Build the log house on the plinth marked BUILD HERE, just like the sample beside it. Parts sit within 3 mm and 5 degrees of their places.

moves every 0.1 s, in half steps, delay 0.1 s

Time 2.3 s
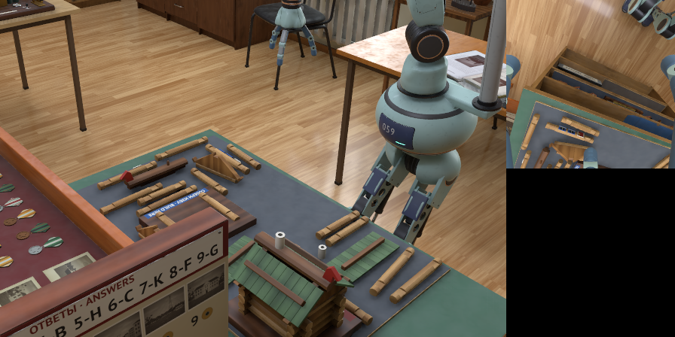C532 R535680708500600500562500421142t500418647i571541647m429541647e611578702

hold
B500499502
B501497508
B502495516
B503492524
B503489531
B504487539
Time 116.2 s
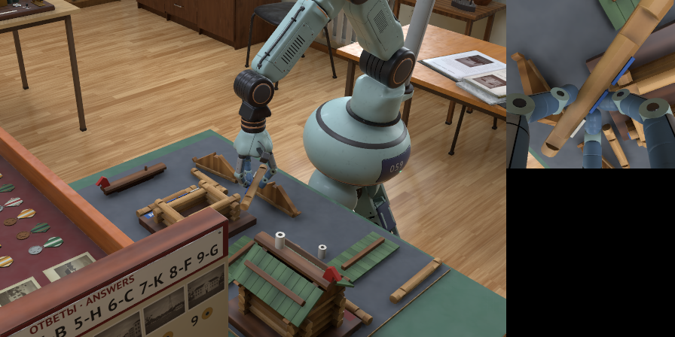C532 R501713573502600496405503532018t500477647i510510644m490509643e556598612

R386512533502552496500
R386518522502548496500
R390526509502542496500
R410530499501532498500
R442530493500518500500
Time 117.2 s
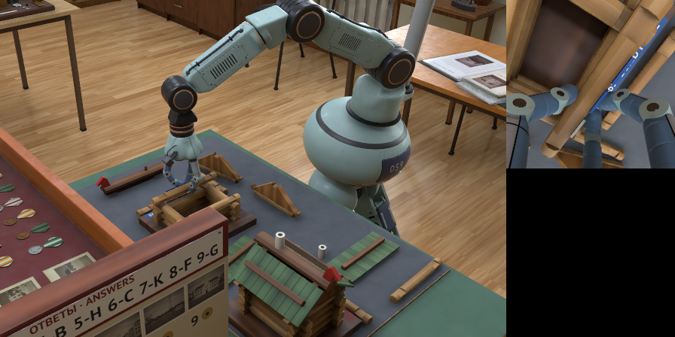C532 R465721578504600497434505575018t500477647i510510644m490509643e532621613

R500500500497496501500
R499502502491492500500
R499504502488492500500
R499506502
R500508500
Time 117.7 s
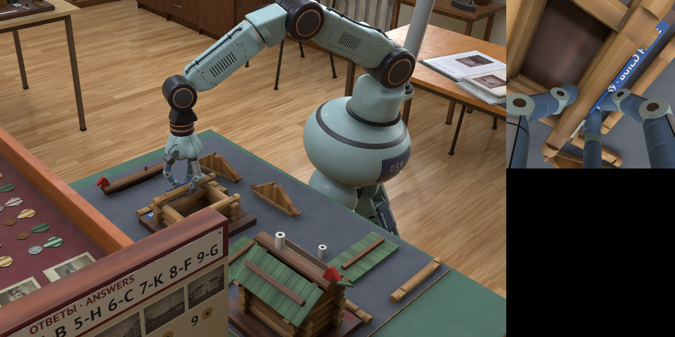C532 R464722578504600491430509571018t500477647i510510644m490509643e532620615

R500510500
R500510500i496492497m501497499
R500508500
R500508500
R500508500
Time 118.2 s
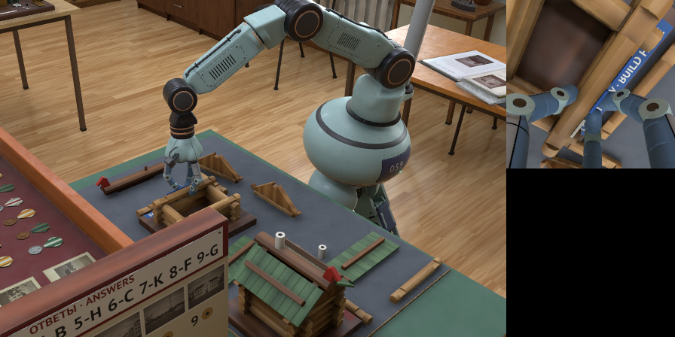C532 R464724578504600491430509571017t500477647i510510644m490509643e531621615

hold
hold
hold
R501502498
R504502497500498500500
hold
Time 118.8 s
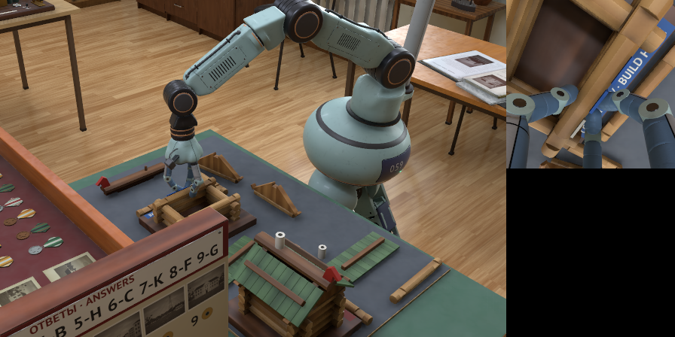C532 R465725578504600491430509571017t500478647i510510644m490509643e531621614

Ri497491497m500496499
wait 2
Rt500505498i498495499m500498500
Rt500501500i499500500m501500500
Rt500498500i502501500m498501500
Rt500496500i504502500m496502500
Rt500493500i510503501m490504502
Ri513503502m486504503
Rt500499500i510502502m489503503
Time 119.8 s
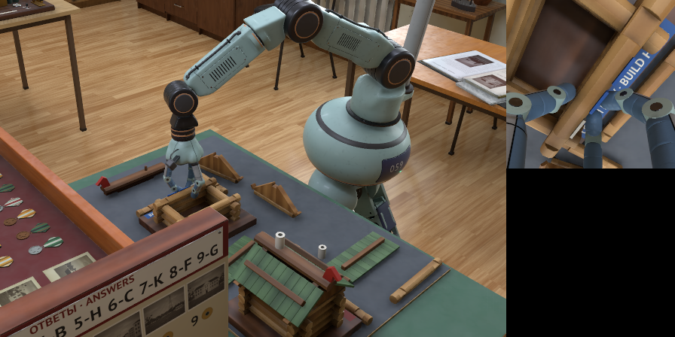C532 R465726578504600491430509570030t500472647i516513645m484512644e531621614

hold
R498486499i502500501
R500466500
R502454508502510496500i501499500
R505454521506528494500
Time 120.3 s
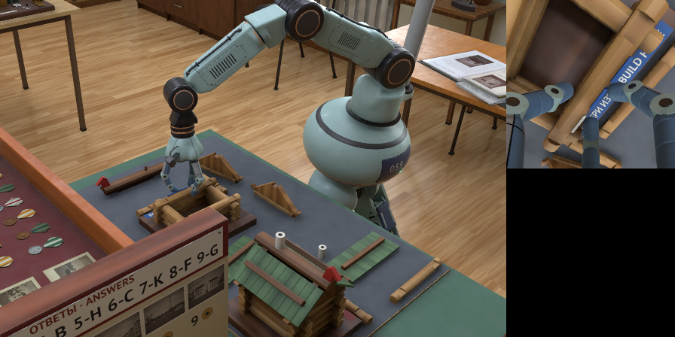C532 R465721578504600491430509571040t500472647i524515647m476514646e533618615

R509468534508546493500
R514488546510560490500
R514502553513570489500
R515512556515574490500
R517518557516572491500
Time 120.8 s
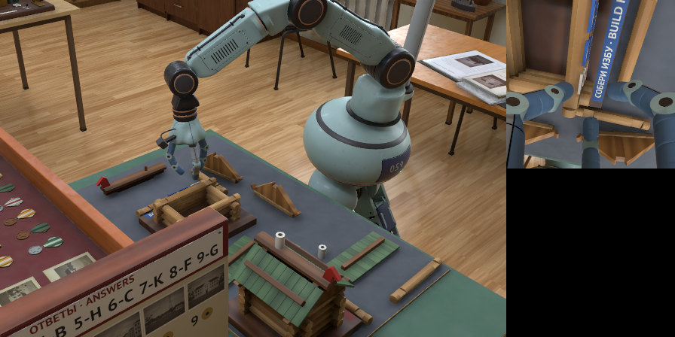C532 R468716589509600497476505597040t500472647i524514646m476514646e534613620

R517524557518572492500
R515528556518572492500
R517532557519572494500
R517534557521570495500
R516538554520568497500
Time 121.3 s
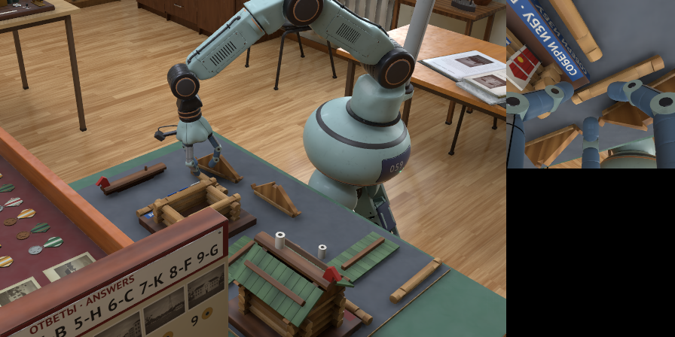C532 R473723605517599505543488589040t500472647i524514646m476514646e531614624

R514540546517556498500
R510538533512538500500
R506526519507520499500
R502512508503508499500
hold
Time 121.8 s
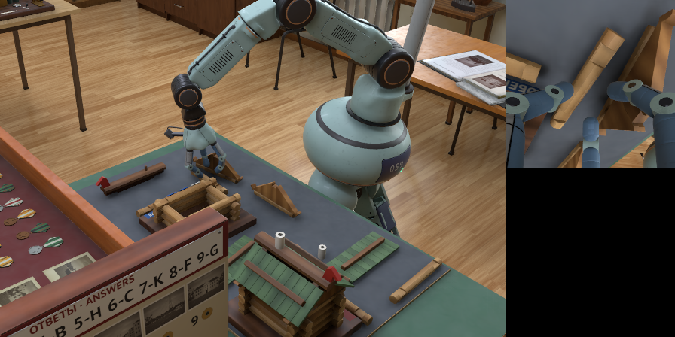C532 R476732615521597509573479565040t500472647i524514646m476514646e528617626

hold
hold
R501508498
R501518498
R501524498
